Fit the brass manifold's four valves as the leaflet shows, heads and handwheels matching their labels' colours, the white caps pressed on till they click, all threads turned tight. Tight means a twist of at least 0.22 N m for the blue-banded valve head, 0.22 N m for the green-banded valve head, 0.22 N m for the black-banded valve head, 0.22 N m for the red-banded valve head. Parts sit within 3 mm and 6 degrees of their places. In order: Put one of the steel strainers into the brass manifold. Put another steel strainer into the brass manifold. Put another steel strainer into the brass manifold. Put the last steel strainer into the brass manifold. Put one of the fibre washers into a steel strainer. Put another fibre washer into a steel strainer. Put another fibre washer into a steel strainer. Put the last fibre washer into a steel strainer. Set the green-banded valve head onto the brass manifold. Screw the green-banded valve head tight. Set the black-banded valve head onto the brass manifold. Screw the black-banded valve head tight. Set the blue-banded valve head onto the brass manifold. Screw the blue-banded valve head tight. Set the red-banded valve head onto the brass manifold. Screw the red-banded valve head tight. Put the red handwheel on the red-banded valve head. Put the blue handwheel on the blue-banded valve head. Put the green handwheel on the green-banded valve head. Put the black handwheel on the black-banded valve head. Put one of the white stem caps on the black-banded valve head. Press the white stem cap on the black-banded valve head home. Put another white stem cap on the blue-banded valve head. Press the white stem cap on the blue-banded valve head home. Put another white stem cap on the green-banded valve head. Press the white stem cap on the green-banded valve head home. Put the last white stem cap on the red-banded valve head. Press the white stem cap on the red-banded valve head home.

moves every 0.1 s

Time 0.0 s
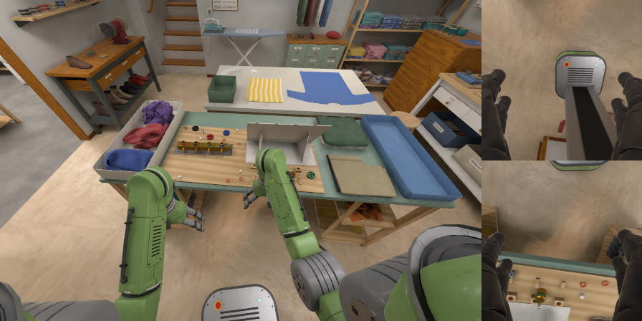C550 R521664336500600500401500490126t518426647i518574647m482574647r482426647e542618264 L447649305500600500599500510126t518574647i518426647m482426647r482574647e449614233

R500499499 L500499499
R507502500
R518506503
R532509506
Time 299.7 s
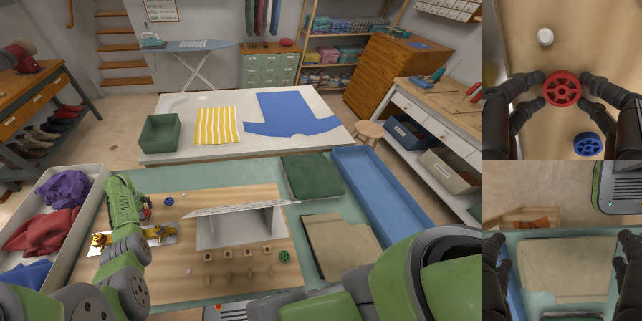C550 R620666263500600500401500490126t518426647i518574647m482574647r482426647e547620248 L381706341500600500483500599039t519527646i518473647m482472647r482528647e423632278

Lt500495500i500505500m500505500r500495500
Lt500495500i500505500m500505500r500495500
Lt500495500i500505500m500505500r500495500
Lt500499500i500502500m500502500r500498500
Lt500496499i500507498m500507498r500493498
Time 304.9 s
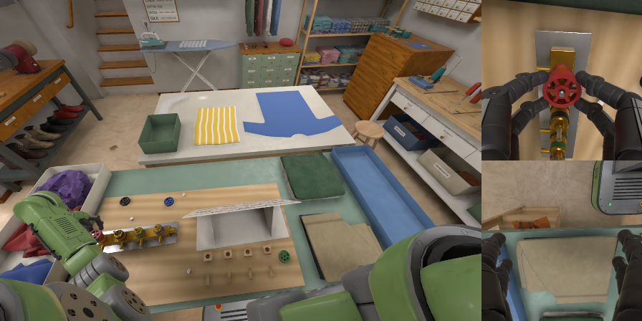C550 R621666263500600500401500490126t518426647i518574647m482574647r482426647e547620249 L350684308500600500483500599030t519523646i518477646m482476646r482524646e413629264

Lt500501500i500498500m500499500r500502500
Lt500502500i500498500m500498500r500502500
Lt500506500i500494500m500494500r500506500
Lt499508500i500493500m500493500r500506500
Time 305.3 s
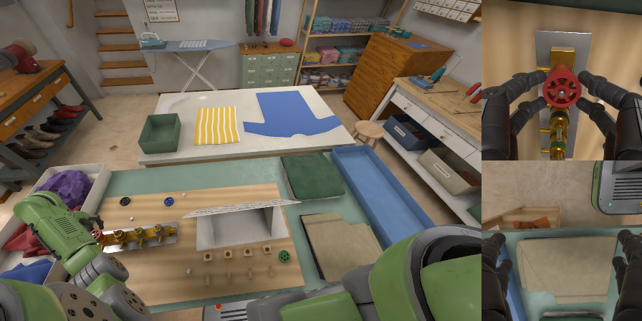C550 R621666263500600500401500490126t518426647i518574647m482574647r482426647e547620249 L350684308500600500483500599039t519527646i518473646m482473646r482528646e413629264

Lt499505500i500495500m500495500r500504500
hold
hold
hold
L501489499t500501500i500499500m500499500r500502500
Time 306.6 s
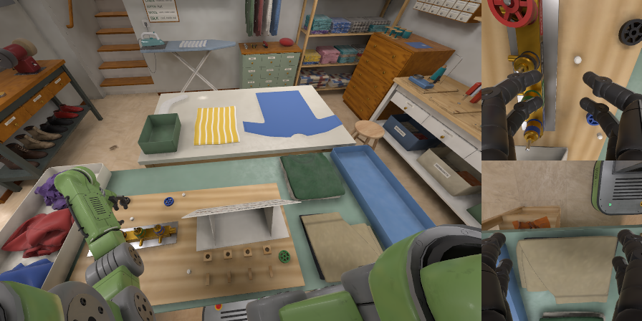C550 R620666263500600500401500490126t518426647i518574647m482574647r482426647e547620248 L373678328500600500483500599048t518532646i518468646m482468646r482532646e421629270

L537511532
L537512532
L537514531
L537515531
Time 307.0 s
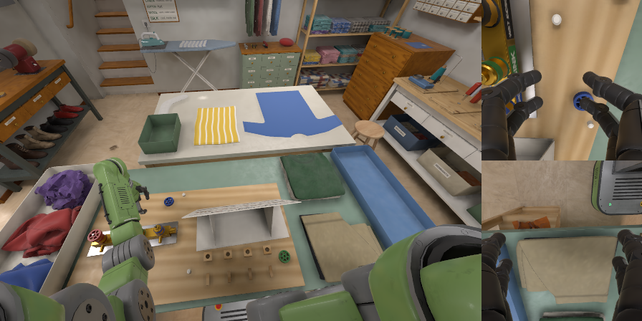C550 R620666263500600500401500490126t518426647i518574647m482574647r482426647e547620248 L389684343500600499483501599048t518532646i518468646m482468646r482532646e426630276

L536516531
L534517530
L532519527
L524519520
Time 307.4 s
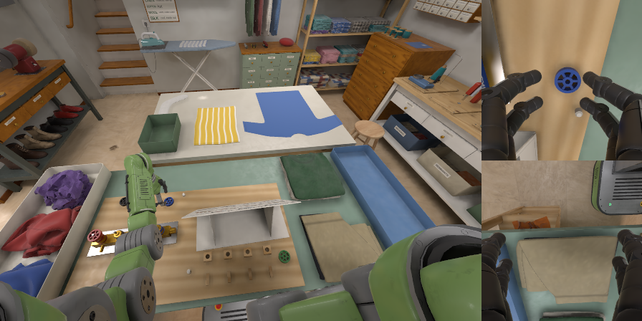C550 R620666263500600500401500490126t518426647i518574647m482574647r482426647e547620248 L403692355500600499483501599048t518532646i518468646m482468646r482532646e430630283

L514516512
L506509504
hold
L499499499
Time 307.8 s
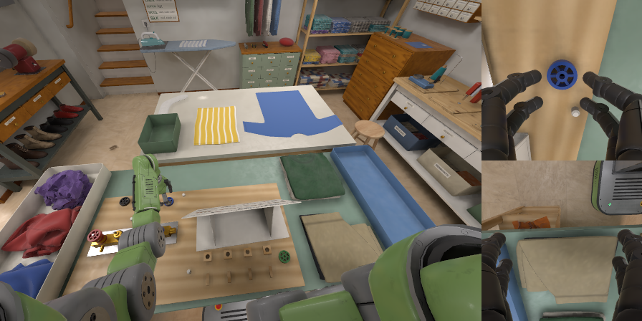C550 R620666262500600500401500490126t518426647i518574647m482574647r482426647e547620248 L406696357500600500483500599048t518532646i518468646m482468646r482532646e432630285

hold
L500501499
L499508499
L499514499
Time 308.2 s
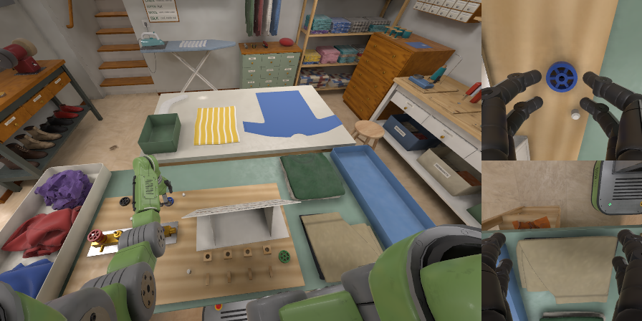C550 R620666263500600500401500490126t518426647i518574647m482574647r482426647e547620248 L405698358500600500483500599048t518532646i518468646m482468646r482532646e431630285

L499517499
L499517499
L500514499
L500510499
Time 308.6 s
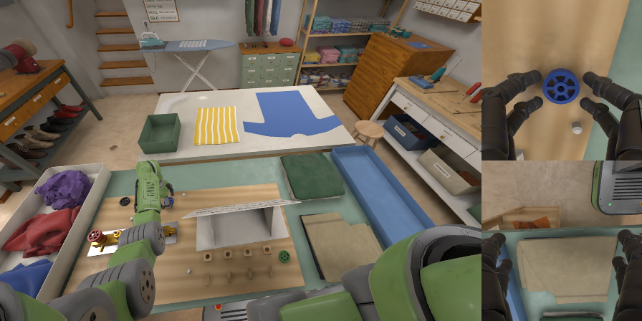C550 R620666263500600500401500490126t518426647i518574647m482574647r482426647e547620248 L405705358500600500483500599048t518532646i518468646m482468646r482532646e431630286

L500506499
L500501499
hold
hold
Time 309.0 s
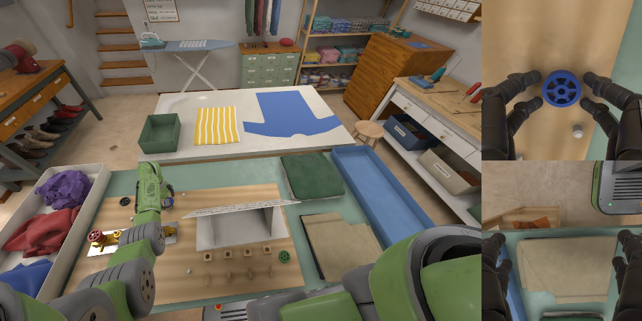C550 R620666263500600500401500490126t518426647i518574647m482574647r482426647e547620248 L405706357500600500483500599048t518532646i518468646m482468646r482532646e431630286

hold
hold
hold
L499499499
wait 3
Lt500496500i500505500m500505500r500495500
hold
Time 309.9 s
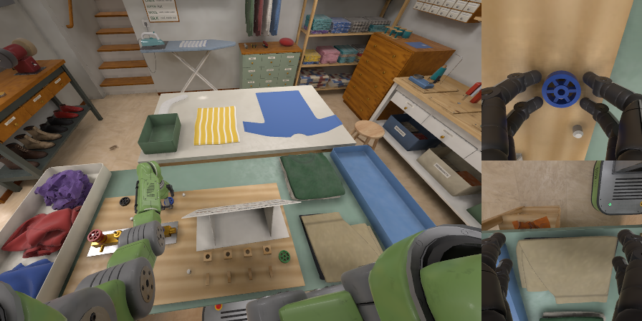C550 R620666263500600500401500490126t518426647i518574647m482574647r482426647e547620248 L405706357500600500483500599046t518531646i518469646m482469646r482531646e431630286

Lt500496500
Lt500496500i500504500m500504500r500495500
Lt500496500i500504500m500504500r500495500
Lt500496500i500504500m500504500
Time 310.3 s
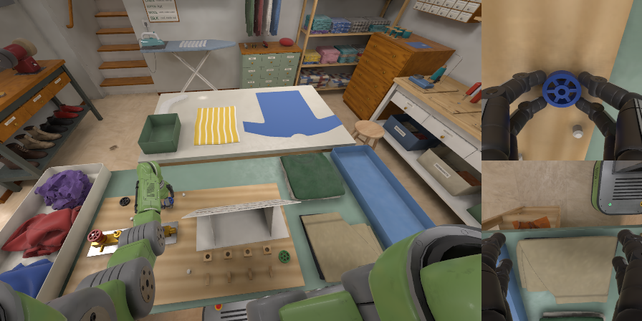C550 R620666263500600500401500490126t518426647i518574647m482574647r482426647e547620248 L405706357500600500483500599035t518526646i518475646m482474646r482525646e431630286

Lt500496500i500504500m500504500r500495500
Lt500501500i500501500m500499500r500501500
Lt500497499i500504499m500505499r500495499
L500500499t500494498i500510497m500511497r500490497
Lt500490498i500513496m500514496r500486496
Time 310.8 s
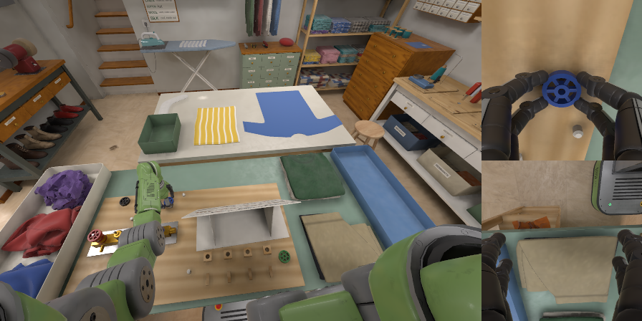C550 R620666263500600500401500490126t518426647i518574647m482574647r482426647e547620248 L405706357500600500483500599031t518524646i518477646m482476646r482523646e431630286

Lt500492498r500487496
hold
hold
L500494499
L500488499
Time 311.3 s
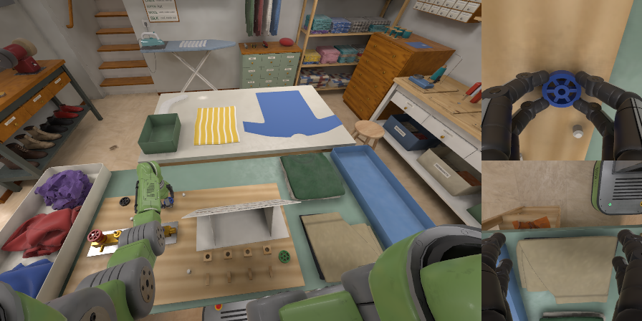C550 R620666263500600500401500490126t518426647i518574647m482574647r482426647e547620248 L405706357500600500483500599029t519522646i518478646m482477646r482522646e431630286

L497477500
L494466500
L490456502
L488452502
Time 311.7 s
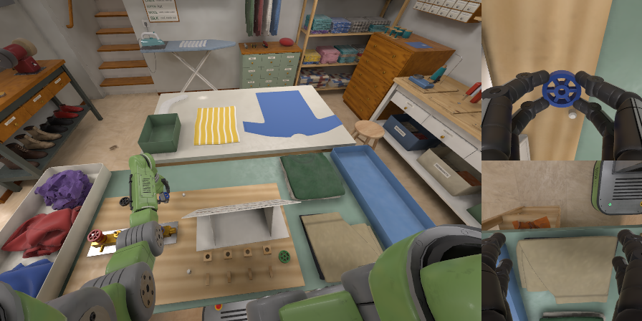C550 R620666263500600500401500490126t518426647i518574647m482574647r482426647e547620248 L402692358500600501483499599029t519522646i518478646m482477646r482522646e430628285

L486449503
L486451502
L489460502
L493472501
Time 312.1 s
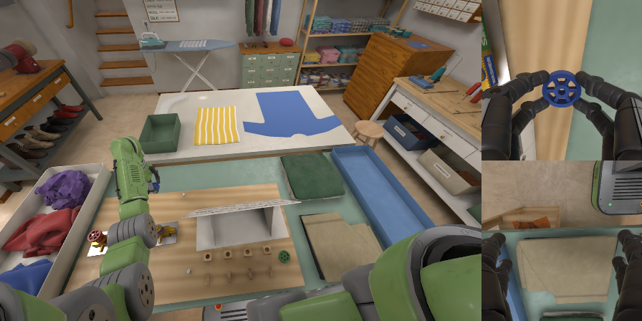C550 R620666263500600500401500490126t518426647i518574647m482574647r482426647e547620248 L397673359500600501483499599028t519522646i518478646m482477646r482522646e427622289

L496485500
L499495499
hold
hold
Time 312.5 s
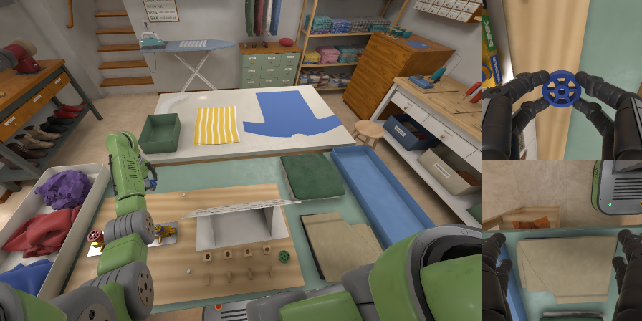C550 R620666263500600500401500490126t518426647i518574647m482574647r482426647e547620248 L396669359500600500483500599028t519522646i518478646m482477646r482522646e426620290

B499500500
B492498500
B480493500
B467489499
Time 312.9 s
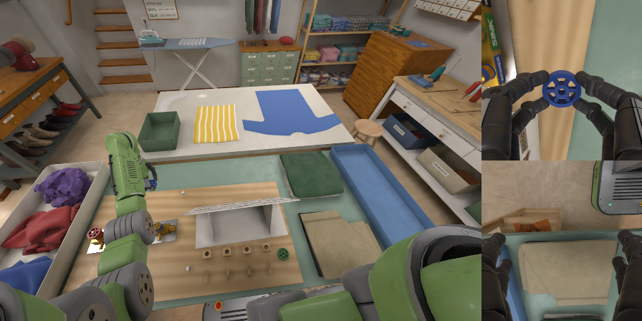C550 R621665261501600499401500489126t518426647i518574647m482574647r482426647e548619247 L397670358500600499483501599028t519522646i518478646m482477646r482522646e427620288

B455486499
B447484499
B444482500
B446482500
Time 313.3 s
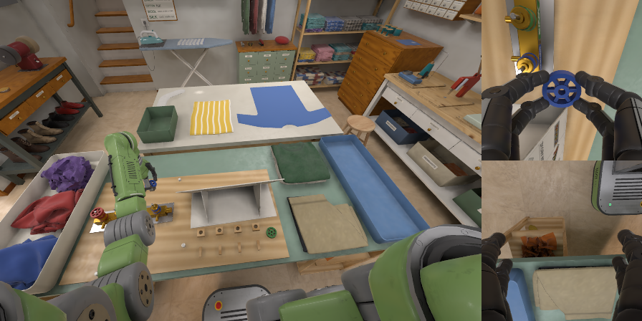C550 R620666262500600500401500490126t518426647i518574647m482574647r482426647e545620253 L396668359500600501483499599028t519522646i518478646m482477646r482522646e424620293

B450484500
B460488499
B472491499
B486495500
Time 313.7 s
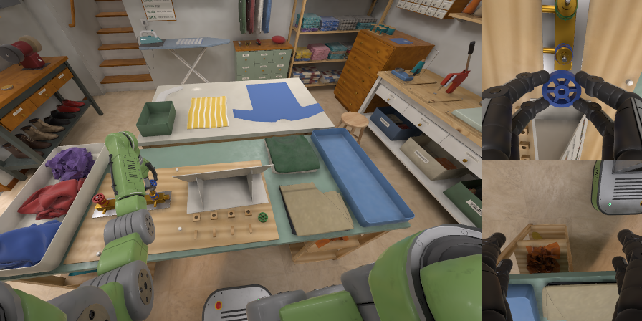C549 R620666264500600500401500490126t518426647i518574647m482574647r482426647e545620251 L396668361500600501483499599028t519522646i518478646m482477646r482522646e425620293

hold
hold
hold
hold
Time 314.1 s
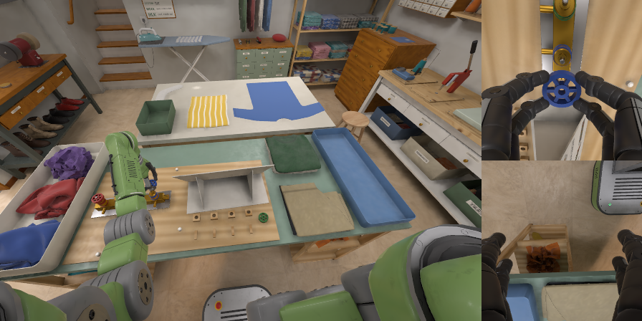C550 R621666262500600499401500490126t518426647i518574647m482574647r482426647e547620247 L396669359500600500483500599028t519522646i518478646m482477646r482522646e427620288

hold
hold
hold
hold
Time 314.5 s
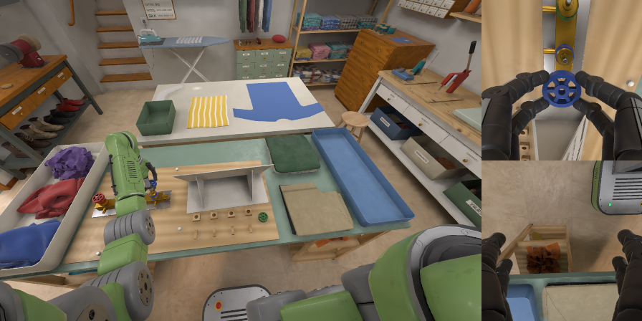C550 R620666263500600500401500490126t518426647i518574647m482574647r482426647e546620249 L396669360500600500483500599028t519522646i518478646m482477646r482522646e426620290

hold
L500505501
L500510501
L500513501
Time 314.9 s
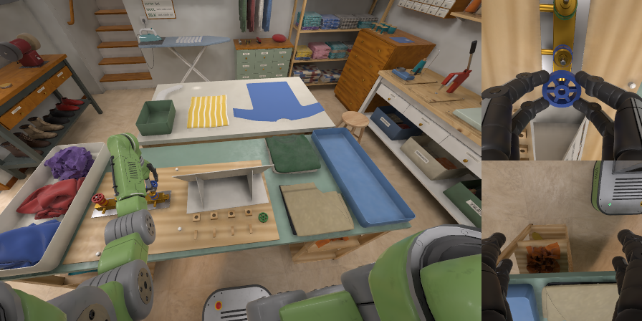C550 R620666262500600500401500490126t518426647i518574647m482574647r482426647e547620248 L396672360500600500483500599028t519522646i518478646m482477646r482522646e426620290

L500513501
L500508500
hold
hold
hold
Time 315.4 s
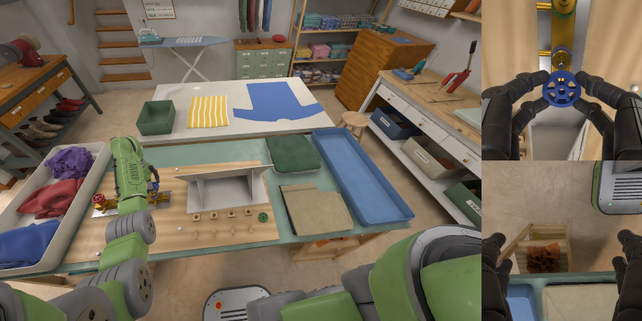C550 R620666263500600500401500490126t518426647i518574647m482574647r482426647e547620248 L396675361500600500483500599028t519522646i518478646m482477646r482522646e426621290

L493500498
L485502496
L485505496
L490508497
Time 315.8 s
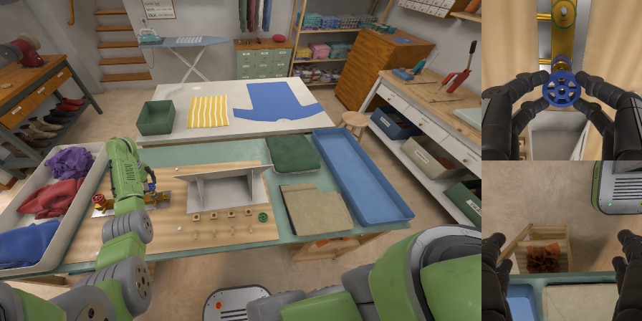C550 R620666263500600500401500490126t518426647i518574647m482574647r482426647e547620248 L391677360500600500483500599028t519522646i518478646m482477646r482522646e424621290

L495509498
L499508499
L501504499
hold
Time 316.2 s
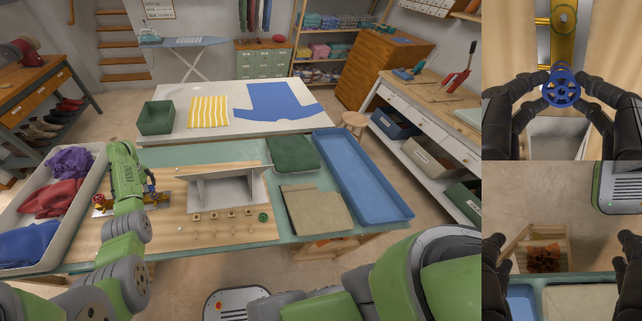C550 R620666263500600500401500490126t518426647i518574647m482574647r482426647e547620248 L390680360500600500483500599028t519522646i518478646m482477646r482522646e423621290

hold
Li501511497m501511497r501488496
L500500499i501511497m501511497r501488496
L500503499i501512497m501511497r501488496
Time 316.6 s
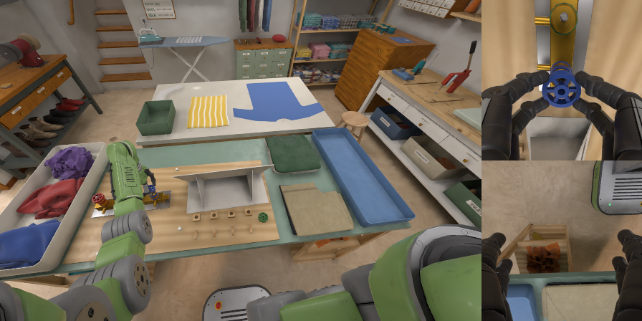C550 R620666263500600500401500490126t518426647i518574647m482574647r482426647e547620248 L390680359500600500483500599028t519522646i518478646m482477646r482522646e424621290

L500506499i501512496m501512496r501488496
L500507499i501512496m501512496r501488496
L500507499i501512496m501511496r501488496
L501504499i501511497m501511497r501488496
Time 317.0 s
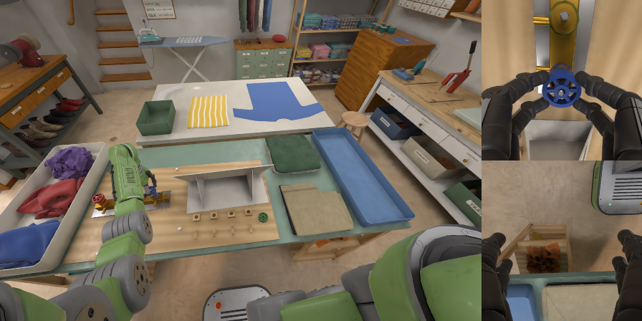C550 R620666263500600500401500490126t518426647i518574647m482574647r482426647e547620248 L390683359500600500483500599028t519522646i518478646m482477646r482522646e423622290

Li501511497m501511497r501488496
Li501511497m501511497r501488496
L500499499i501512496m501511496r501488496
Lt500495498i501509497m501509497r501491497
Lt500498499i500503499m500503499r500497499
Lt500501500i500499500m500499500r500501500
